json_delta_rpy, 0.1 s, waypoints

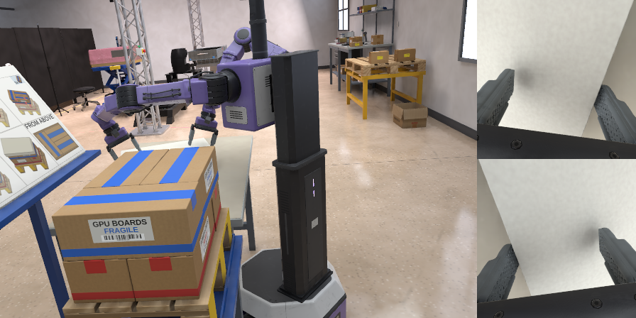R 384 80 93, 19 31 -93, 48 80 36, 94. L 551 358 95, -19 -30 -93, 48 80 -36, 94. Base. Camera -914 1129 565, 67 -67 -32, -72 -68 -9

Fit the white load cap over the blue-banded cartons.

{"right": {"position": {"x": 28.2, "y": -29.0, "z": 76.9}, "rotation": {"roll": 1.6, "pitch": -0.9, "yaw": -0.3}}, "left": {"position": {"x": 2.1, "y": -31.6, "z": 73.3}, "rotation": {"roll": -2.1, "pitch": 0.9, "yaw": -0.4}}}
